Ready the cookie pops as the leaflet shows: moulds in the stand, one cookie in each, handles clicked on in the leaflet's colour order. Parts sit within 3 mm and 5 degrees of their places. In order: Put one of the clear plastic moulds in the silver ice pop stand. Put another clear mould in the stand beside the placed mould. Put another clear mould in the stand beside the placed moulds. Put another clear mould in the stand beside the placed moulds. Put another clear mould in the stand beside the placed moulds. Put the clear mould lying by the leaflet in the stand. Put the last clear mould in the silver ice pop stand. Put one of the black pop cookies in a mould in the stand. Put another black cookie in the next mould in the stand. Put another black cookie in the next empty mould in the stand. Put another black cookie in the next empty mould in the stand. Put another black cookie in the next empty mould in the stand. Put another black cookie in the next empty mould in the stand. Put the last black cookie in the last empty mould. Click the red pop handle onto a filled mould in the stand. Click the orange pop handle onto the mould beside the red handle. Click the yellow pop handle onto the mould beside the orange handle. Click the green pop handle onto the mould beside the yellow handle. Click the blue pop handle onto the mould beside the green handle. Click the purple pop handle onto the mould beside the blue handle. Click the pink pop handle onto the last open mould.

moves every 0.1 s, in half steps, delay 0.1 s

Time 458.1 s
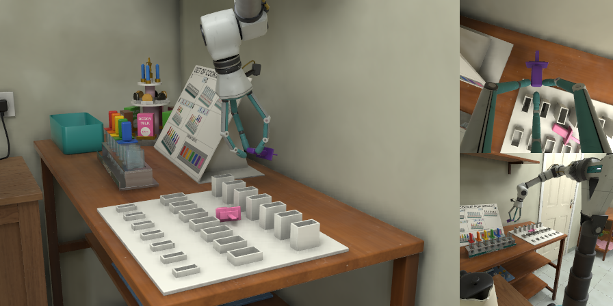C514 R510576560524594523527516405027t500479700i518511700m484509699e494459468

hold
hold
hold
R489494506498502502500t500503499i497496499m502499499
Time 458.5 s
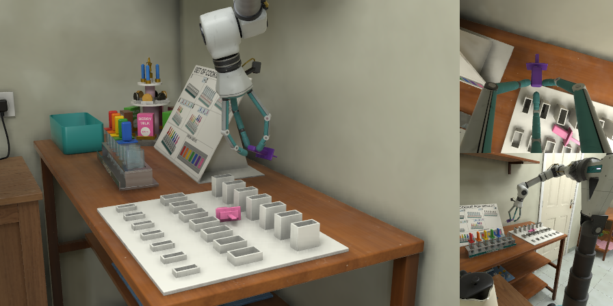C514 R510575560524594524527517405027t500479700i518511700m484509699e494458468

R478486516497502505500t500504499i496495499m503498499
R463474531494506511500t500505499i495495499m504498499
R447464545491508518500i495495498
R426456553486512525500
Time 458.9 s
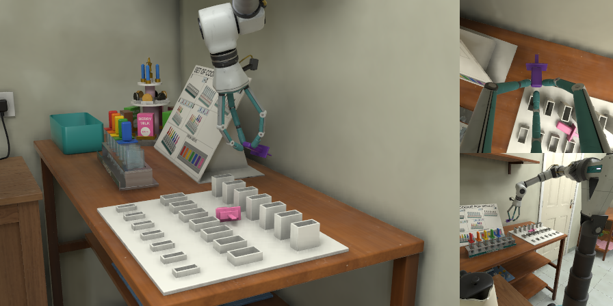C514 R506573564521596521524516404024t500480699i517511700m487507698e494460469

R411454551483514529500i495494498
R400460531479514532500
R395470503479516532500
R403482468477516532500
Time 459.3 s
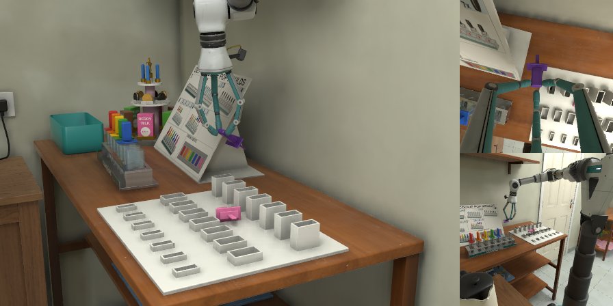C514 R490567571505599509514508401023t500480700i517511699m488507698e494469477

R416490437477516532500
R441498413475516531500
R465504398474516529500i497494499
R484518405478514526500
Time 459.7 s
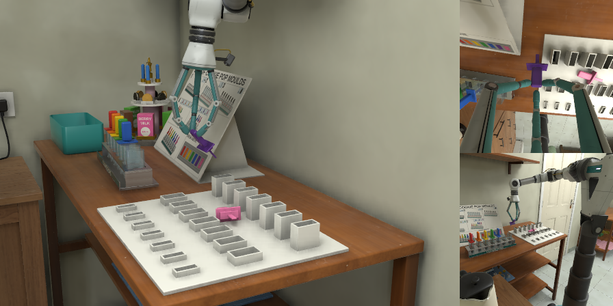C514 R475565559486599495503495400023t500480700i517511699m488507698e494470477

R497528421483512521500
R504540449488508514500
R508542472493504507500
R507534491
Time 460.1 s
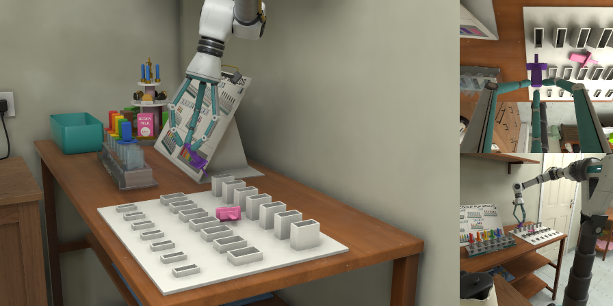C514 R474571546474596486498485401023t500480700i518510700m488507698e494466473

R508522501
R511510504500500500500
R515502508
R524492512
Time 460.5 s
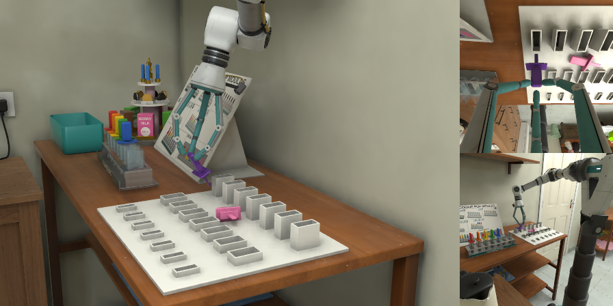C514 R476575546473595486498484401024t500480700i518510700m488507698e494468474

R529486515502500498500
R531484515506500489500
R529484515511500480500
R527488514515500471500
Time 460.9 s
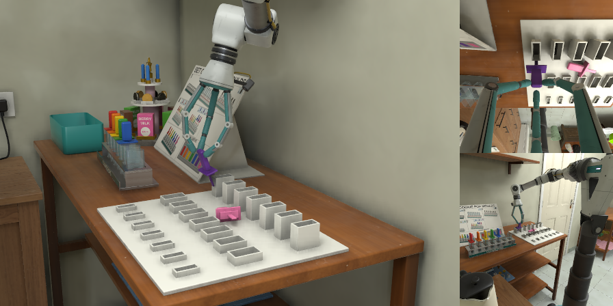C514 R482574549476596487497486401023t500480700i518510700m488507698e494469475

R527492514516500465500
R522496512517500467500
R518496509515500471500
R509490505
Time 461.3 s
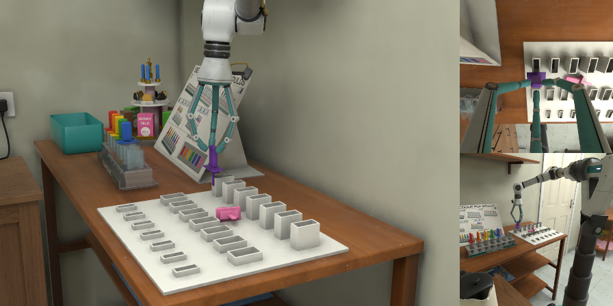C514 R488573552495600497495497400023t500480700i518510700m488507698e494465472

R500480500
R493468497
R491460493
R491468493e500494490
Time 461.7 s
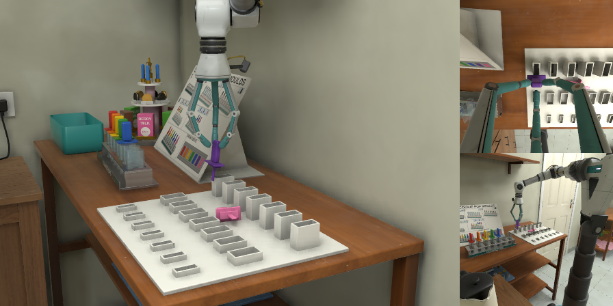C514 R489570552500600500495500400023t500480700i518510700m488507698e494462471

hold
R496494499
hold
hold
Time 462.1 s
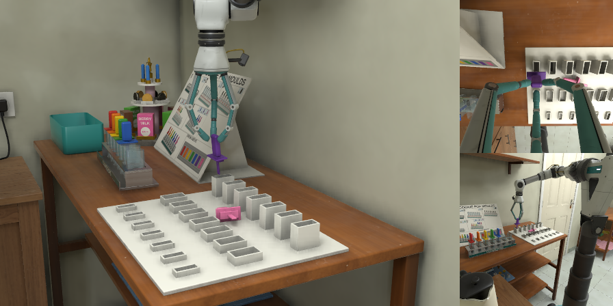C514 R489567552500600500495500400024t500480700i518510700m488507698e494461469

Rt500505498i494493497m501499499
Rt500509497i488490495m507496497
R498496498t500511496i486489494m509495496
R498494498t500511497
Ri489487495m503498499
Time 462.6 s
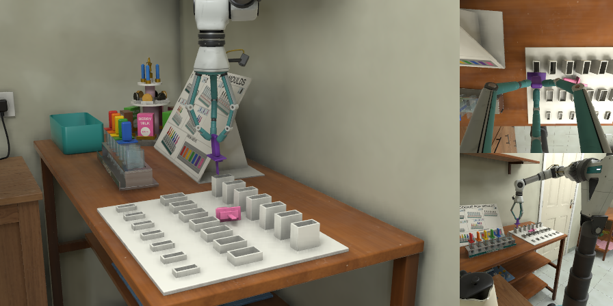C514 R488567552500600500495500400018t500481699i516511699m494504696e494461469

R496494499i489486495
R496494499500498500500
R495492509500494498500
R495486521500488498500
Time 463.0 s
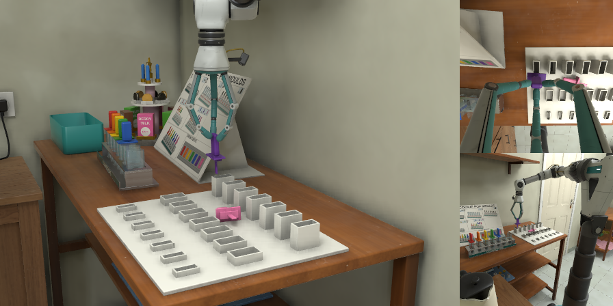C514 R488566552500600500496500400017t500481699i516511699m494503695e494461469

R493474544500478500500i490485495m502499499
R491460566498466500500
R486448587498454498500e498560571
R479442603496444499500e493562588
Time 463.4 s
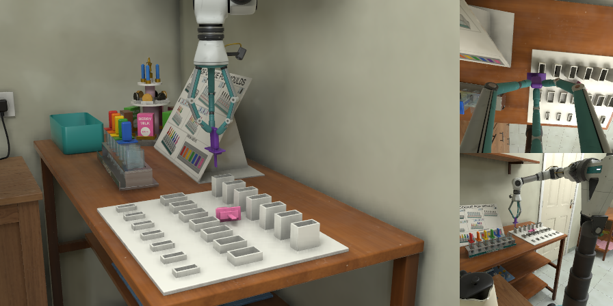C514 R488563559500600500508500400017t500481699i516511699m495503695e494465473

R463444606498438498500e486560598
R444454601496436499500
R422470590496434499500
R404480583496432499500i490485495m502500500
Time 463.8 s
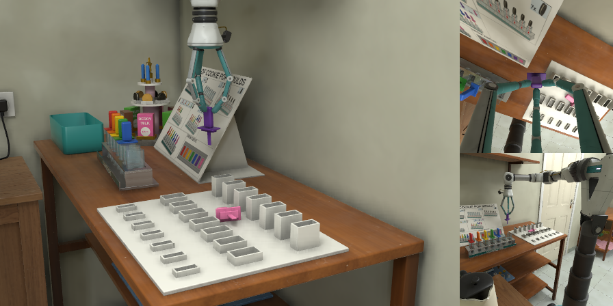C514 R482554577501600498542498410017t500481699i516510699m495503695e492476490

R390490569498430500500
R381494554498430500500
R377496531496430501500
R376498511496432501500
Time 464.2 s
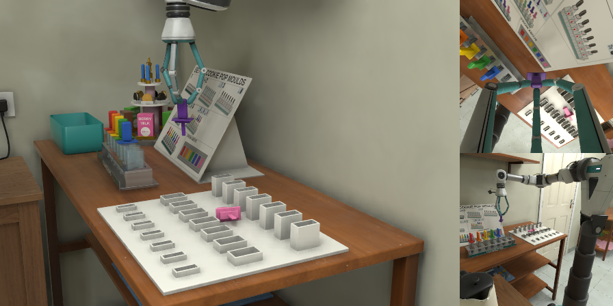C514 R465552590502600496576496435017t500481699i517510699m495504696e486484507

R379500490496436503500
R388504476496440503500
R410508473496452503500
R433512477496464503500
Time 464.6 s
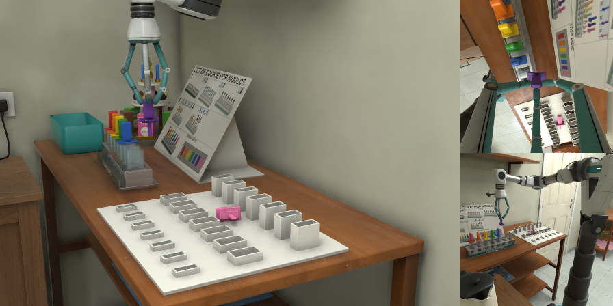C514 R444552590503600495595495470017t500481699i517510699m495504696e481487515

R459516485498480502500
R478514491498490502500
hold
hold
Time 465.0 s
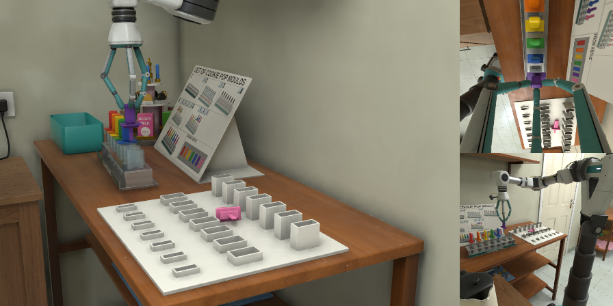C514 R435555587503600494599496487017t500481699i517510699m495504696e480489517

R498498498
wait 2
R497498496502500500500
R497500496
R499502496504498501500
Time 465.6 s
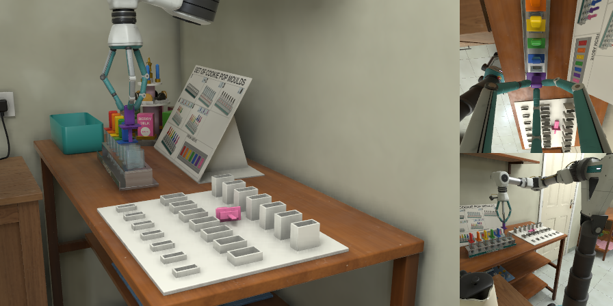C514 R435556587503600494599496487017t500481699i517510699m495504696e480490517

R499508496504498501500
R499520496504498501500
R497530496
R498538498
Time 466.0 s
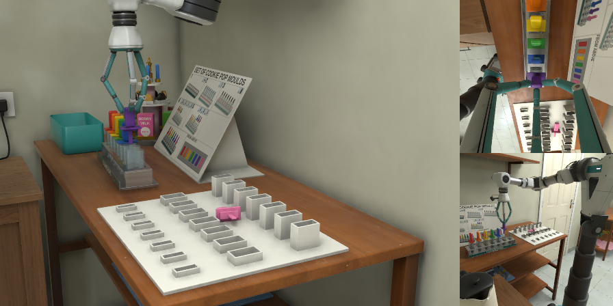C514 R435557587502600496599497488017t500481699i517510699m495504696e481490515

R498540498
R498534498
R497528496
R497518496
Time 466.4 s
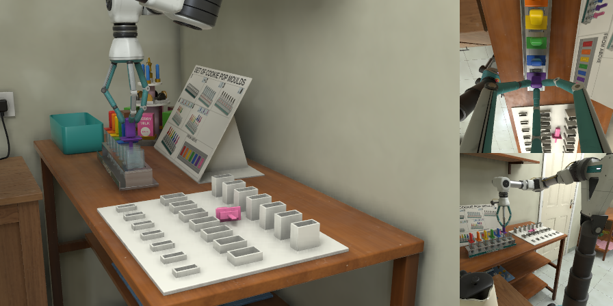C514 R435565587502600496599497488017t500481699i517510699m495504696e480492514

R498512498
hold
R498502498
hold
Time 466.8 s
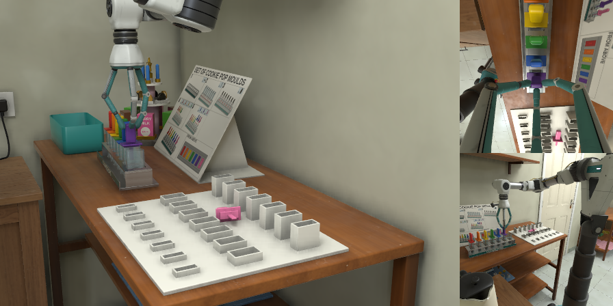C514 R435568587502600496599497488017t500481699i517510699m495504696e480493514

hold
Rt500510497m500499499
Rt500514495i485483493m504497497
R496500499t500522492i475477487m515491492
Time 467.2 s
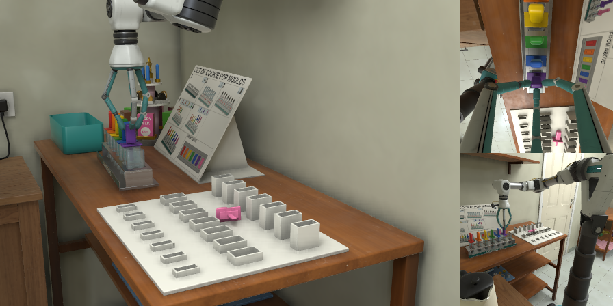C514 R435568587502600496599497488017t500481699i517510699m495503695e480493514

R496506499t500527490i470473484m520488489
R498510498i469473483m519489490
R497514496m517490491
R499516496t501525491
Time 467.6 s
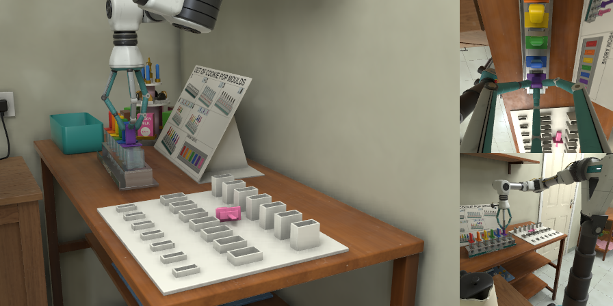C514 R435569587502600497599498488014t500482698i516510699m497502694e480493514

R499520496i470473484
hold
hold
Rt500526490i466480484m518489491
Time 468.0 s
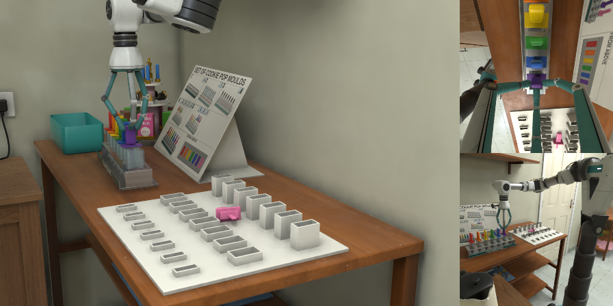C514 R435569587502600497599498488014t500482698i516510699m497502694e480494514

hold
hold
hold
R499508496
R499502496t500518494i475483490m514491494
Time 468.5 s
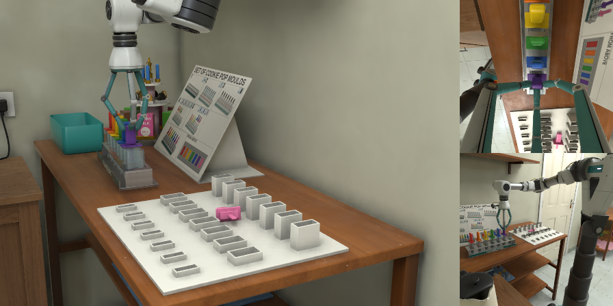C514 R435569587502600497599498488014t500483697i515512698m497503694e480494514

Rt500506498i491494497m505497498
Rt500499500i501500500m500500499
Rt500499500i501500500m499500500
R500502498t500499500i501500500m499501500
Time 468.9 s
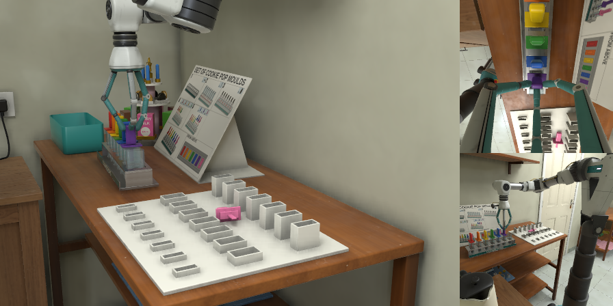C514 R435569587502600497599498488017t500482697i516513699m496504694e480494514

Rt500498500i502501500m498501500
R498498498t500497500i503501500m497502500
Rt500497500i503501500
Rt500499500i501500500
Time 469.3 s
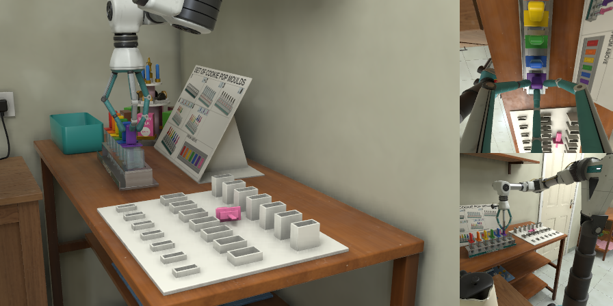C514 R435570587502600496599497488022t500479698i518514699m494505694e480494514

hold
Rt500499501i501499500m492504503
Ri502499500m489506504
Rt500498501m489505504
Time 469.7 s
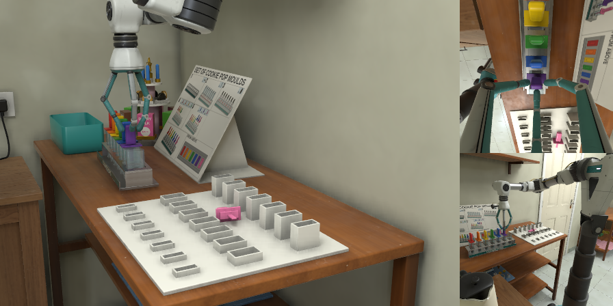C514 R435570587502600496599497488026t500478698i520514699m491506695e480494514

Rt500498501m493503502
Ri501499500
Rm498501501
R498496498
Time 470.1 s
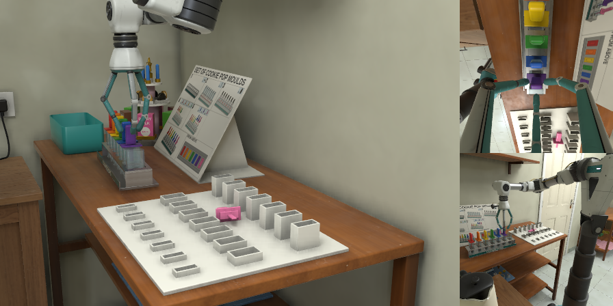C514 R435570587502600496599497488037t500475699i522513699m479512699e480494514

R498488498
R497478496500502500500
R498464486500512500500
R499454472502526500500t500498500i502501500m498501500
R501452445502550498500
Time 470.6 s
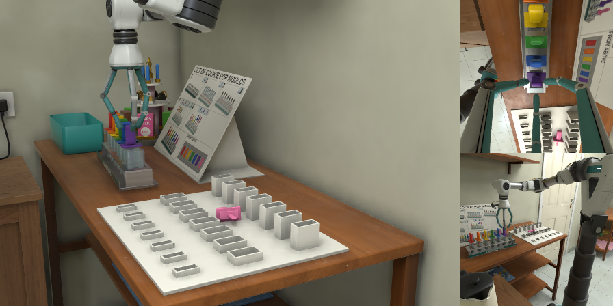C514 R435567586502600496599497486038t500475699i522513699m478513700e480493513

R505456420502574498500
R505464398502594498500
R509470387502604498500
R518476388502608498500
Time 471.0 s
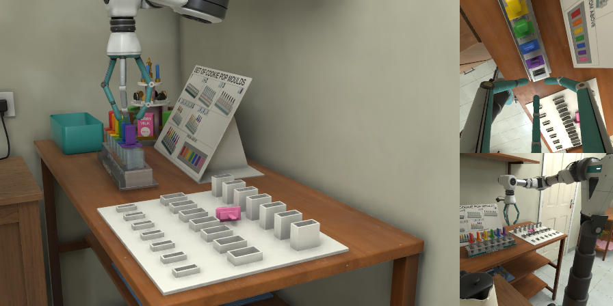C514 R436559575502600497586497449042t500473699i524514699m477514700e486488504

R531480393502610498500
R548486401502612498500
R561490407502614498500
R570494411502614500500
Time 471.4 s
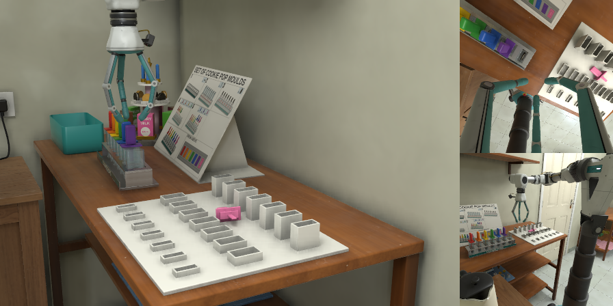C514 R442556556502600498536497407042t500473699i524514699m476514700e492477486

R574496412502612500500
R576498412502612500500e488382394
R579500414502612500500e479390400
R582514423502610500500
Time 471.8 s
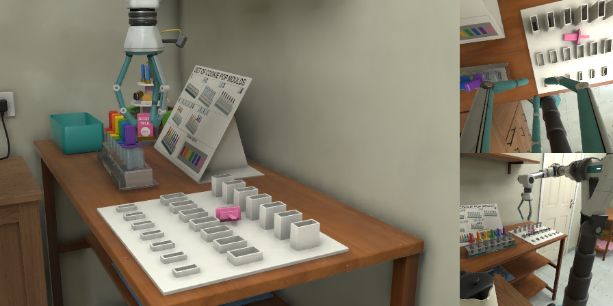C514 R455556540501600498468499405042t500473699i524514699m476514700e493456467

R586532435502610500500
R593560450502608500500
R600582465502606500500
R601600475500602500500
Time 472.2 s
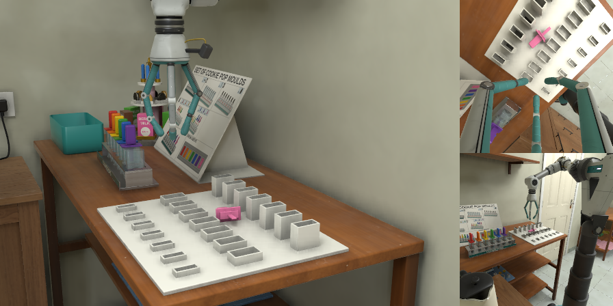C514 R470561529500600499416500446042t500473699i524514699m476514700e490443455

R600606481500598500500
R587602485502584498500
R567588489502566498500
R539562491502542498500
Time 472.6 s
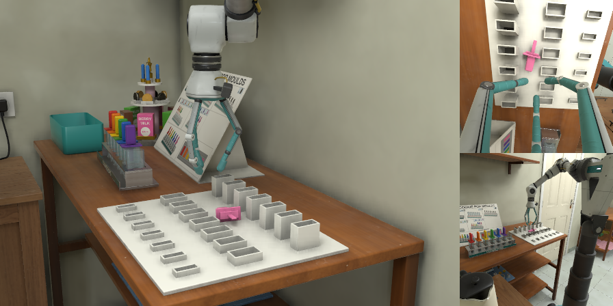C514 R488580525499600499400499504042t500473699i524514699m476514700e491448458

R517538495502522498500
R504516497
R498506498
R498500498500500500500
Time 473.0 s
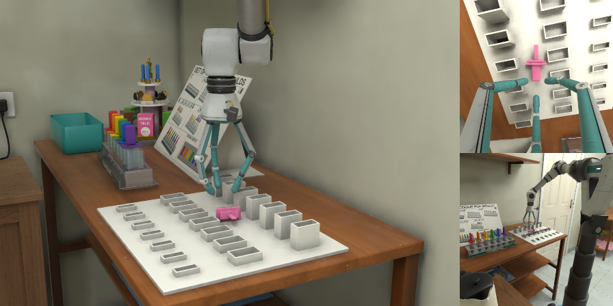C514 R494589524500600500403500523042t500473699i524514699m476514700e492452461

hold
hold
R496500501
R494504503
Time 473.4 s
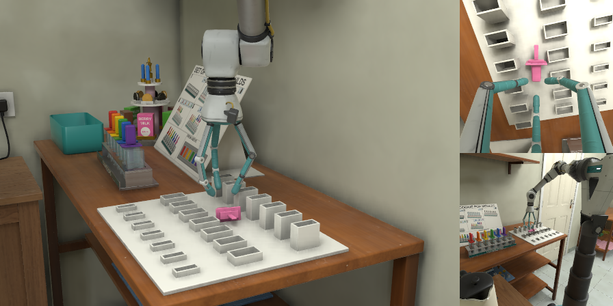C514 R494589524500600500403500523042t500473699i524514699m476514700e492452461

R494516503
R496530501
R498540500
R498542500
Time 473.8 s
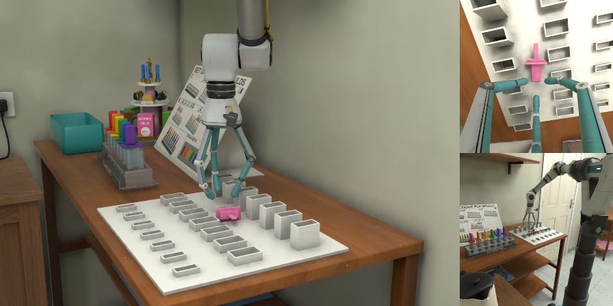C514 R494592525500600500403500523042t500473699i524514699m476514700e493454462

R498534500
R496524499
hold
hold
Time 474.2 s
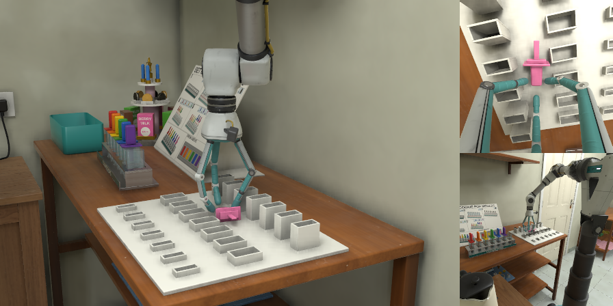C514 R494599525500600500403500523042t500473699i524514699m476514700e493459465

hold
Rt500503500i498499500m503498500
Rt500505500i496498500m505497500
R498498498t500505500
Rt500505500i496498500m505497500
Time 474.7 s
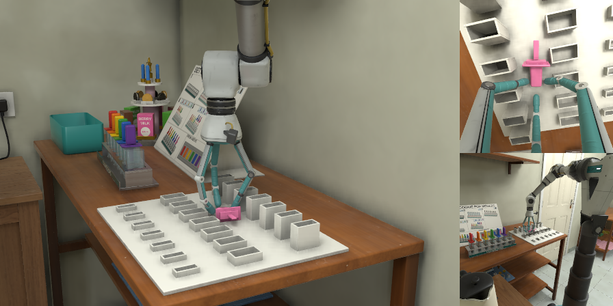C514 R494599525500600500403500523037t500476699i522513699m479512700e493459465

Rt500504500i496498500
Rm502499500
R496496499t500501500i499499500
R496488499
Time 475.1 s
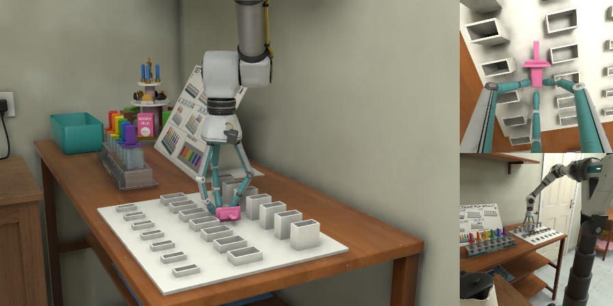C514 R494599525500600500403500523028t500480700i519511700m484509700e493459465

R497478496
R499460494496500499500t500501499
R498444490491500497500
R500430488481500493500
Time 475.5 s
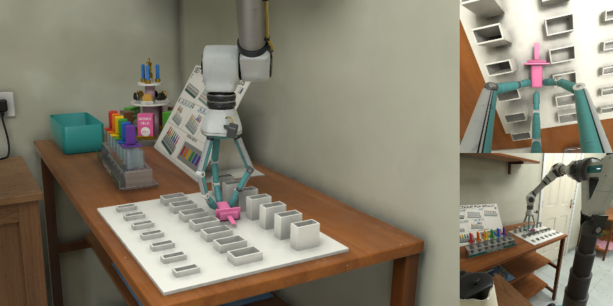C514 R494595524500600499403500523028t500480699i519511700m484509700e493457464

R501424484470500491500
R503422479462500488500
R504428477460500489500
R504442477466500490500
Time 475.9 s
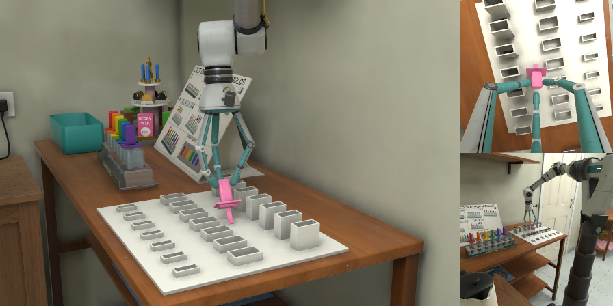C514 R495582520506598481403510522028t500480699i519511700m484509700e493454464

R503458481474500492500
R500478488485500496500t500501500i499498499m501499499
hold
hold
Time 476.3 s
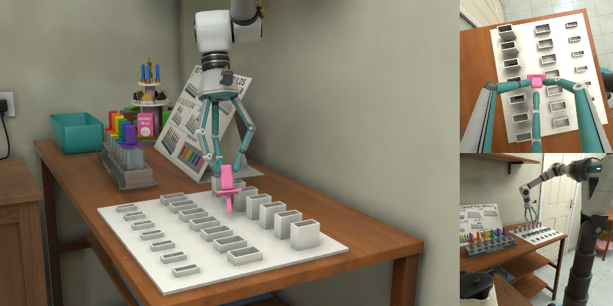C514 R496576516510594468403517520027t500480699i519511699m484509699e493456466

R498496498
hold
Rt500503499i497497499m502499499
Rt500507498i491494497m507496498
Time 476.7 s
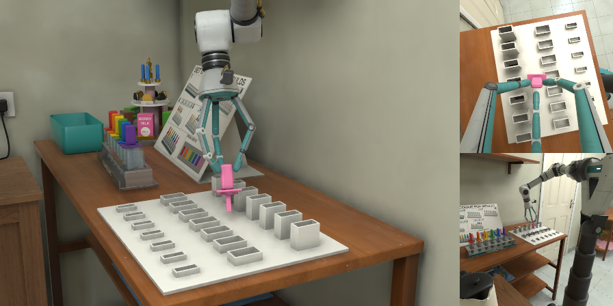C514 R496576516510594467403517520027t500480699i519511699m485508699e493457466

R498496498t500511497i487492496m512493496
Ri487491496
R498494498t500510497i489489496m506497498
Rt500510497i490487496
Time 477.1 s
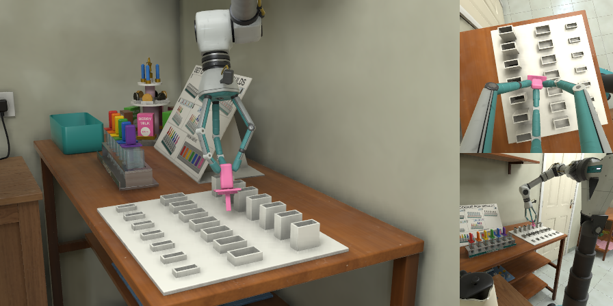C514 R497575516510594467403517520017t500482699i515513699m494503696e493457466

R496494499
R490496504500492502500i490486495
R484496511501480506500
R472490525500458514500
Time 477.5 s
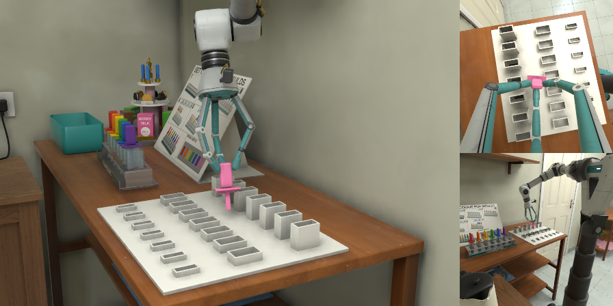C514 R496575517510594468403516518017t500482699i516512699m494503696e493456466

R460484539502440522500i491486495m503499499
R446476552503418528500
R435472562503404532500
R430470567505394532500
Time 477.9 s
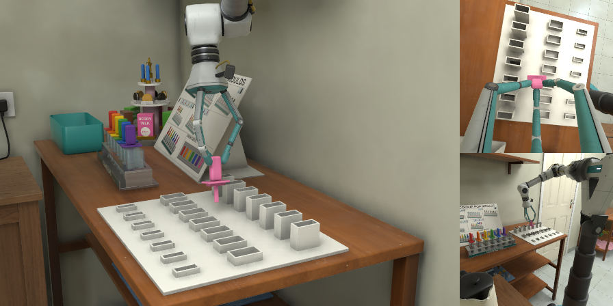C514 R489573524509596472402503479017t500482699i517511699m495503696e494458467

R428470569505392532500
R428470567507390529500
R428468569507390527500i490485495
R430468567508390525500
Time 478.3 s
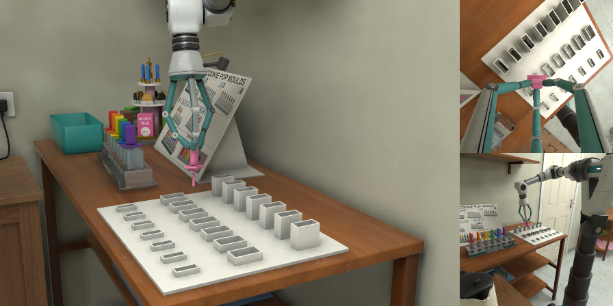C514 R476568537506598480437489423017t500482699i517511699m495503696e494463471

R430470569508388523500
R430470569510388521500
R430470569511388518500
R428470567513388516500e495528541
